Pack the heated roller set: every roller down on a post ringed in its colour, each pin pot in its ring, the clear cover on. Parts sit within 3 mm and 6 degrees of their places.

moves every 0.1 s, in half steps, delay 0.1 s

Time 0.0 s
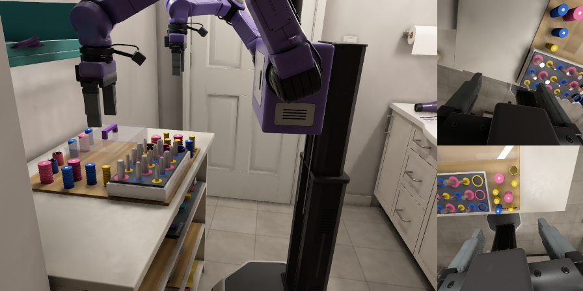C520 R464540540500600500500500600094e511481610 L434553428500600500500500600094e510464438

hold
R500506500 L500506500
R500520500e500518500 L500518500e500518500
R500538500e500536500 L500538500e500536500
R500554500e500552500 L500554500e500552500
R500560500e498558502 L500562500e498556500
R500558500e498556502 L500558500e498556500
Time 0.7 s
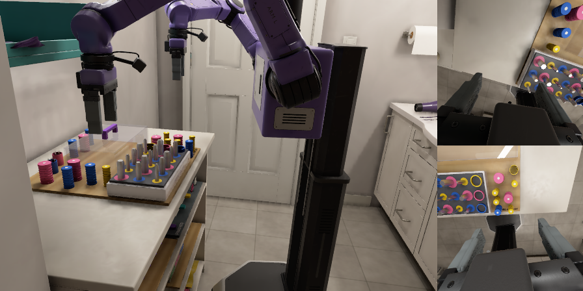C520 R464545540500600500500500600094e511486610 L434558428500600500500500600094e510468438

R500544500e502552500 L500546500e504552500
R500526500
hold
hold
hold
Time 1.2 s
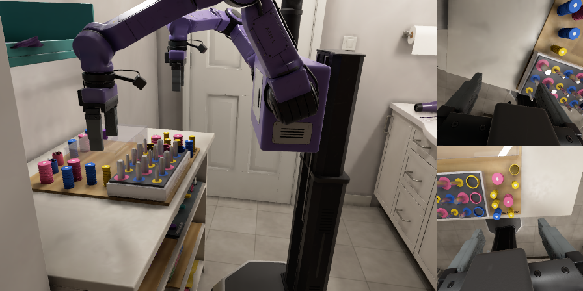C520 R464553540500600500500500600094e511495610 L434566428500600500500500600094e510477438

hold
hold
R502500504500502500500 L502500502
R505500520500516500500 L509500518
R508500540500532500500 L516500541
R513500567500544500500 L528502575
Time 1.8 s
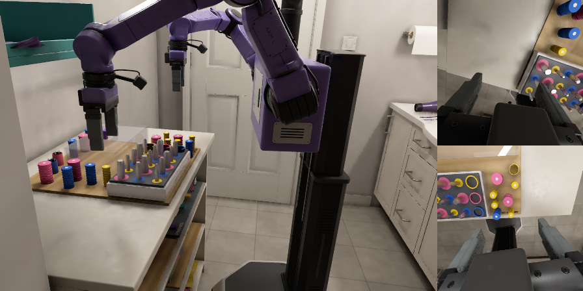C520 R464553540500600500501500600094e511495610 L434566428500600500500500600094e510477438

R518500589500548500500 L541502604500500500460
R521500605500548500500 L548502624500500500460
R525500615500548500500e563566575 L554502635500500500460
R526498619500548500500e558590577 L554504637500500500478
R526500623502550498500e557608575 L554504637e540492552
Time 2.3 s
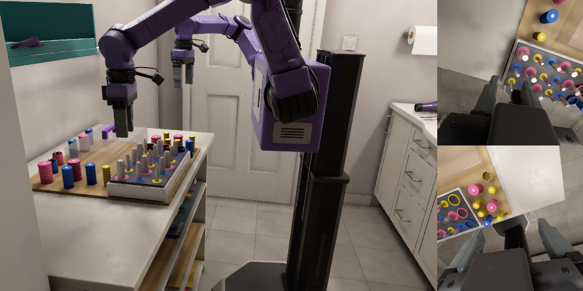C520 R468553558500600500534501594094e522502622 L442567449500600500500500600040e517474448

R524500625502550498500e555612565 L554504637e531492525
R524500625502550498500e556608551 L554504637e520494501
R522500617502550500500e552600539 L554504635e507496488
R523500607502550500500 L552502631e495500486
R518500589502550500500 L541500608e487502487
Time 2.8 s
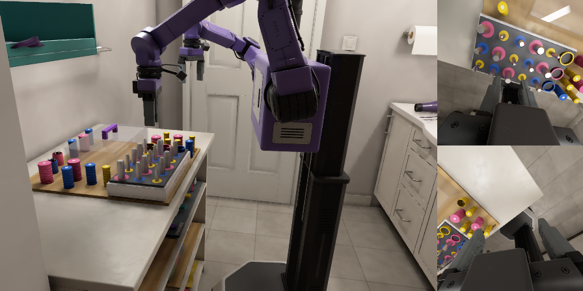C520 R473553583500600499564501577094e534524635 L453568477500600499500501600032e523472454

R515500571502548498500 L530500582e484504489
R508500544502534498500 L516500547e486502491
Le492502494
hold
hold
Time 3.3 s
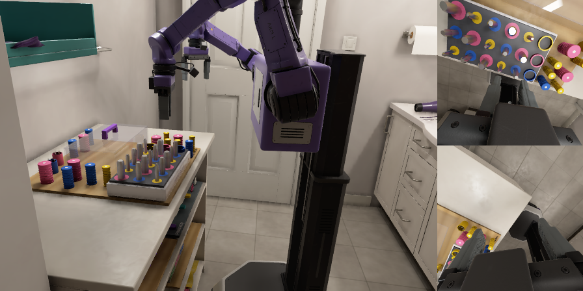C520 R476553597500600500583500555094e539535638 L459568493500600499500501600032e521473452

hold
hold
L504502500500500498500
R500500500 L514508505498502494500e488504491
L529518511497508486500e469508477
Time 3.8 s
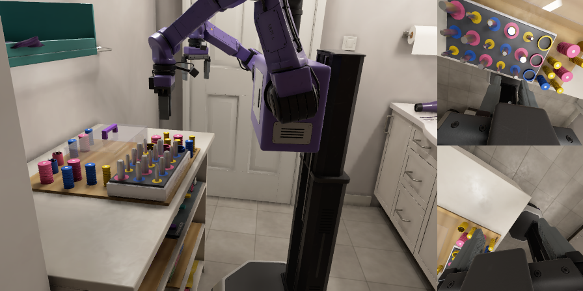C520 R476553597500600500584500555094e539535638 L459568493500600500500500600032e521473452

L549528518495514480500e446518459
L563530523493518474500e425530440
L567526523493520476500e410548424
L557514521493520480500e398566411
L533500516496516490500e397584401
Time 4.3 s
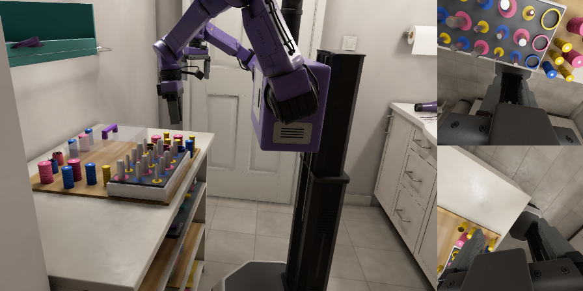C520 R476553597500600500584500555094e539535638 L469573496513599495510503599032e510477444

L504488506500508502500e403598397
L472480497505498512500e417608398
L449478484507486520500e434608405
L435478475509478524500e452602416
L433480471509476522500e469586430
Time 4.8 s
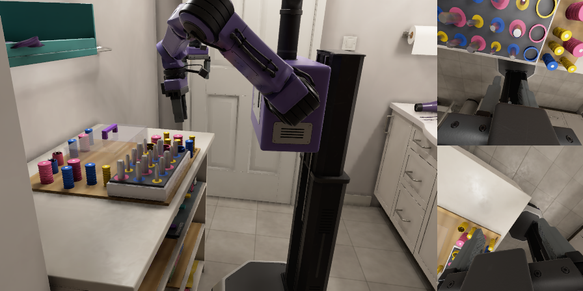C520 R476553597500600500584500555094e539535638 L470571497512599495515503599032e491496424

L443484471507478518500e482566449
L463490480503484512500e491540470
hold
L494498498
L500500500
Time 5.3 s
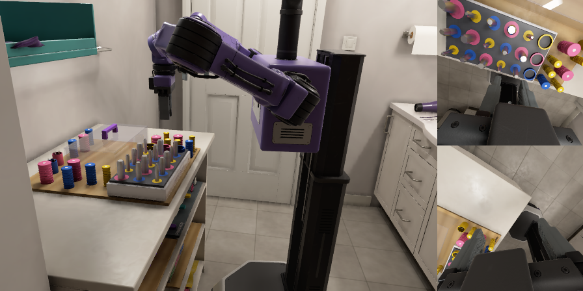C520 R476553597500600500584500555094e539535638 L460568493500600500501500600032e487509413

hold
hold
L486508489
L469518477500502500500
L444534455502504500500
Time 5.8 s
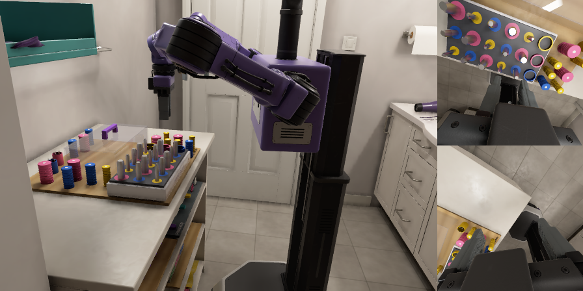C520 R476553597500600500584500555094e539535638 L459568492500600500500500600032e487509413

L423546440e493548470
L407556428500504500500e494558466
L400562421500504502500e491560474
L398566419498506502500e493558478
L398568419500506502500e491556486
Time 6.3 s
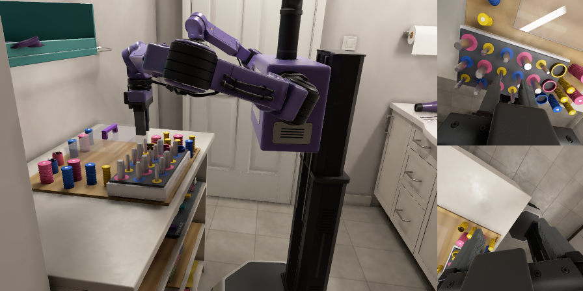C520 R476553597500600500584500555094e539535638 L442578479500600501503499600032e486518408

L402570423e488552495
L407570428500504500500e488548501
L425562440500504502500e490540504
L446546457e492532504
L469528477e496520502
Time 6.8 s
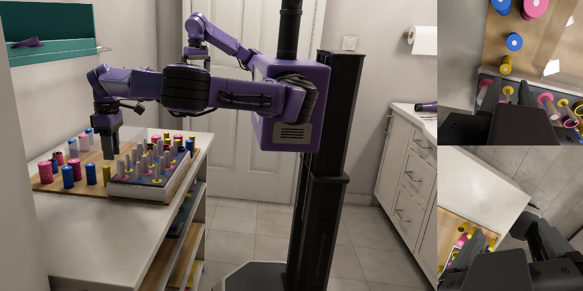C520 R476553597500600500584500555094e539535638 L424591466501600501506499600032e483529407

Le498512500
hold
hold
hold
hold
L500502498
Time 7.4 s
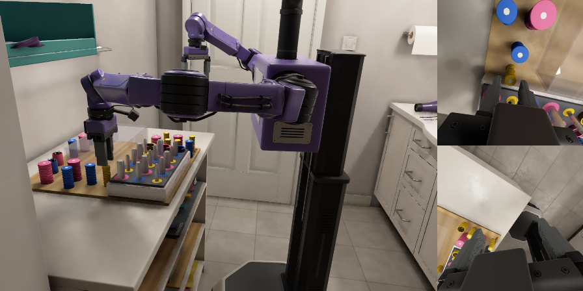C520 R476553597500600500584500555094e539535638 L420595463499600500507500600032e483531407

L500508498498500498500
L500520498
L500534500
L500546500
L500552500
L502550500
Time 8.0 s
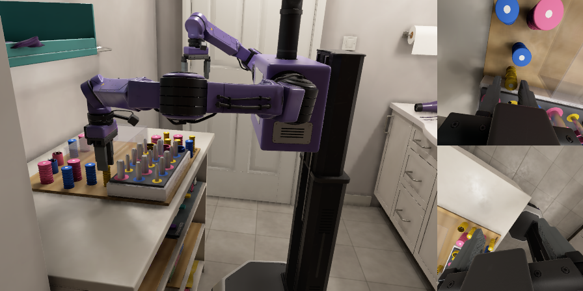C520 R476553597500600500584500555094e539535638 L420599463501600500507500600032e482533408

L500544500
L500532500e500522498
L500522500e500514500
Le502512496
hold
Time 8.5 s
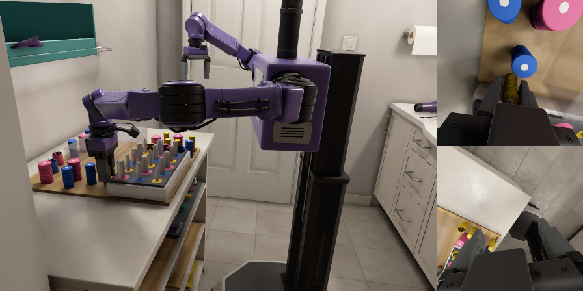C520 R476553597500600500584500555094e539534638 L420608463501600500507500600032e482537408

hold
L500500500500500500485
hold
hold
L500500500500500500491
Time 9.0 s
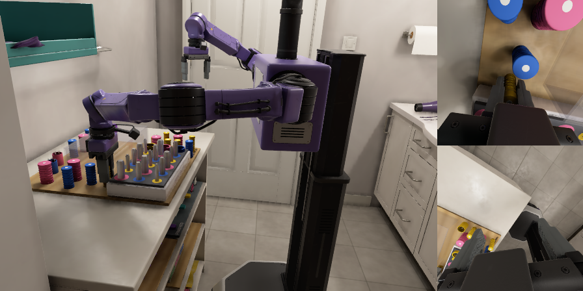C520 R476553597500600500584500555094e539534638 L420608463500600500507500600022e482538408

L502496500500502502490
L504480500500506502490
L508456500500510500500
L516422501
L526394501500506500500e517452481
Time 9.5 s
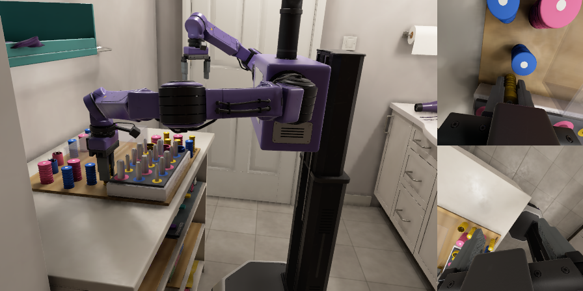C520 R476553597500600500584500555094e539535638 L421606463500600500510500600022e482536407

L542380502500502500500
L554384503500498500500
L558406507500494498500
L554434511500492498500
L543470514
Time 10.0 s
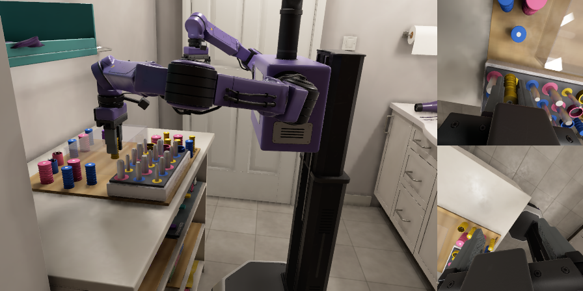C520 R476553597500600500584500555094e539535638 L429584463499600500511500599022e487525402

L533498514500496498500e506498492
L522512511
hold
hold
hold
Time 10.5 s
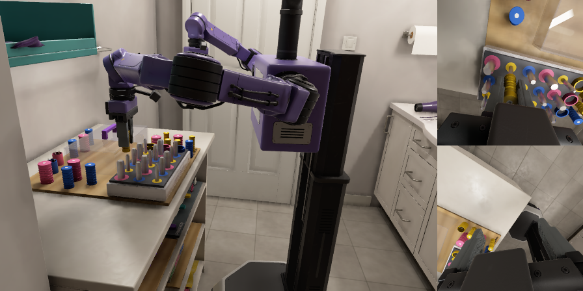C520 R476553597500600500584500555094e539535638 L435581466500600500508500600022e489523401

hold
L502504500
L502512502
L502524502
L500534502
L500546500
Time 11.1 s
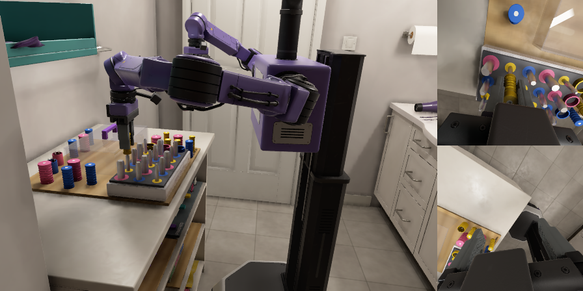C520 R476553597500600500584500555094e539535638 L436584466500600500508500600022e488524401

L500554500
L500556498e494532498
L500550500
L500538500
L500526500
